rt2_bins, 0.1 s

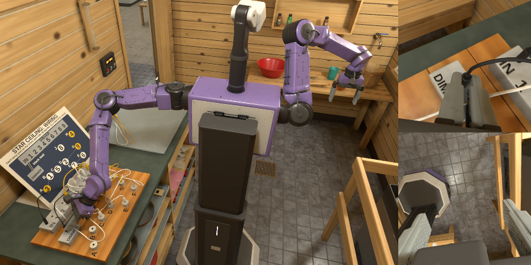R 348 -473 361, 0 0 -100, 0 -100 0, 94. L -412 548 85, -56 47 -68, 64 77 0, 10. Base. Camera -877 -84 1023, 76 19 -62, 24 -97 1

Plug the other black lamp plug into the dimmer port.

0 128 128 128 128 128 128 0 128 128 128 128 128 128 255 128 128 128
